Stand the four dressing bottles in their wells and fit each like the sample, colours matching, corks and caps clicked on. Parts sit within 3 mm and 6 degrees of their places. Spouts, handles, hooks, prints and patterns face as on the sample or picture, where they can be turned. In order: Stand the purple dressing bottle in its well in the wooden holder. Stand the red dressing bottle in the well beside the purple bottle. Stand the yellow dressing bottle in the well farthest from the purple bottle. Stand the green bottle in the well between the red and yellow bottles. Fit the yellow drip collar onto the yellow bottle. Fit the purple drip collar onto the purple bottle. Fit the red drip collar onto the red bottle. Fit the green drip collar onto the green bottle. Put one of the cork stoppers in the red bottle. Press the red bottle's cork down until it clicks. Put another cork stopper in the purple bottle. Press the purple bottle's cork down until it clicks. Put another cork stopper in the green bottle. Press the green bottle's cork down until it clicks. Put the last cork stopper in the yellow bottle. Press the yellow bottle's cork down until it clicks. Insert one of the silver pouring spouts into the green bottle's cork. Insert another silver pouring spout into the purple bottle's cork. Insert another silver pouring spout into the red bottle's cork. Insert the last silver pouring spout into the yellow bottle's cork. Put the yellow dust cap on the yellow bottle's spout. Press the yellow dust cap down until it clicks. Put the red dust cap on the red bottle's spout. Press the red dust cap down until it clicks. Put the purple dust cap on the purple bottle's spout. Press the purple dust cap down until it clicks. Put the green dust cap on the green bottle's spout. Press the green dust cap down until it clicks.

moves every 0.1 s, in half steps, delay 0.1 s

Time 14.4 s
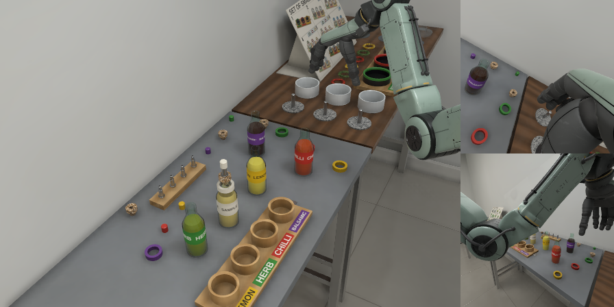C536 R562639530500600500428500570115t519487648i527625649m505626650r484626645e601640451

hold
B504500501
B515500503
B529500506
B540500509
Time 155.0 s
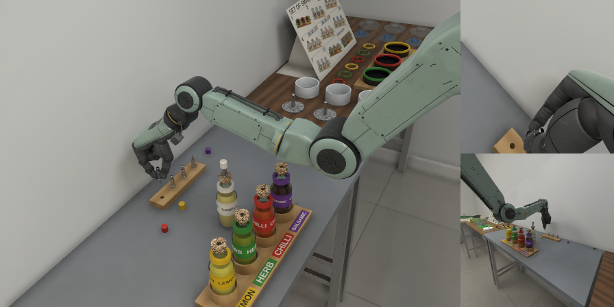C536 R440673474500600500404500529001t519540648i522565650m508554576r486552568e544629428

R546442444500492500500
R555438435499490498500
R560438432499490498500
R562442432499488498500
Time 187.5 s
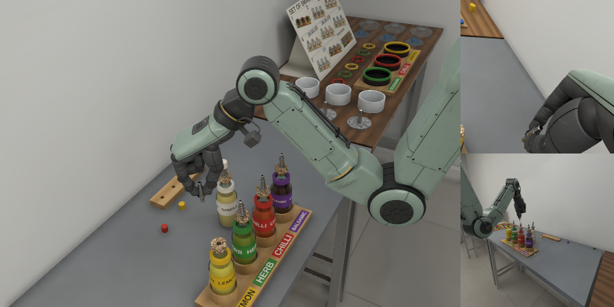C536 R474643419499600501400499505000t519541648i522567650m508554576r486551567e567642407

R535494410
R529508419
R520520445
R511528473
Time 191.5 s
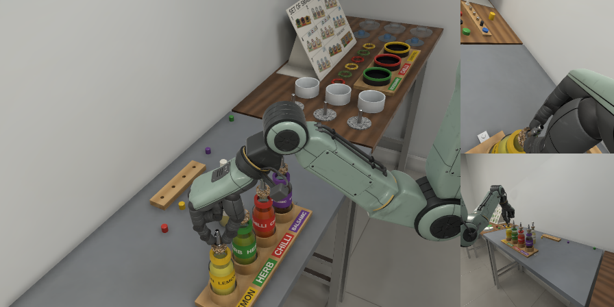C536 R481654397498600497400498506005t519537649i522569650m508554576r486551567e584646400

R500482500i499511499m500498508r500499506
R500468500t500499500i499505500m500499505r500499506
R500456500t500501500m500499508r500499506
R500458500t500503500m500500506r500499506
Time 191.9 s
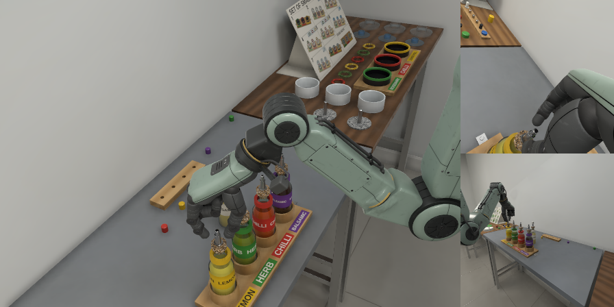C536 R481647397497600497400497506013t519533649i520578650m508552583r487549575e580645400

R500470500t500502500m500500506r500499504
R500484500i500499500
Rm500500502
hold
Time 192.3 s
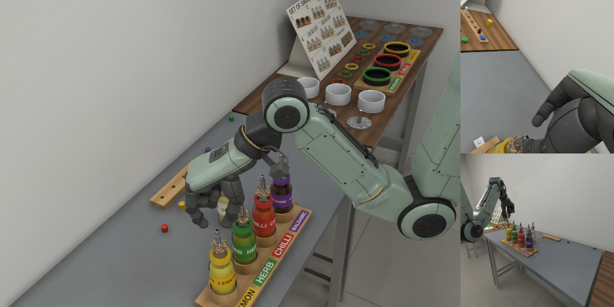C536 R481643397497600497400498506010t519535649i521577650m508552588r487549579e577645400

hold
Ri500501500m500500501
Rt500492502i500511502m499501509
Rt500475503i501527503m498508532
Rt500461500i504537500m498539553
Rt500461497i508535497m499565548
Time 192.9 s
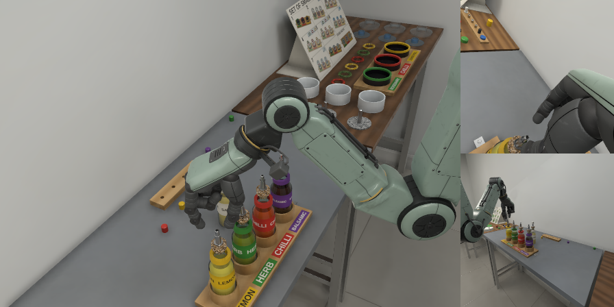C536 R481643397498600497400498506026t519526651i521590653m508553602r487548579e577645400

Ri507522496m500554526
Ri506510498m503533505
Rm502516500
hold
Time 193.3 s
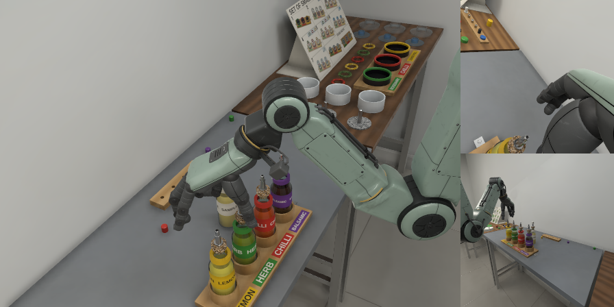C536 R481643397498600497400498506113t519488648i529625649m506616650r487548579e577645400

hold
hold
R493506515500498500500t500507501i500498500m500497499
R486516532500494500500t500510501i500494500m500494499
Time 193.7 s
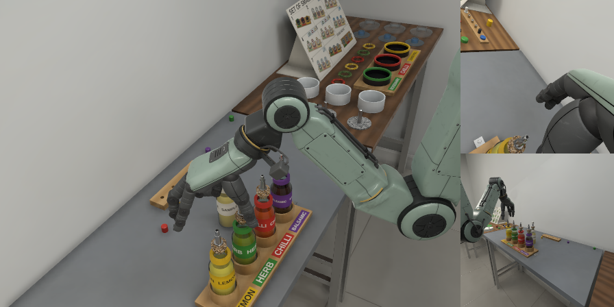C536 R481643397497600497400498506115t519487648i530624650m508625650r487548579e577645401

R479526551500488500500t500512501i500492500m500491500
R473530565500484500500t500511500i500491499m500490500
R472532571500482500500t500511500i500491500m500489501
R472534571503478500500t500511500i500490500m500489500
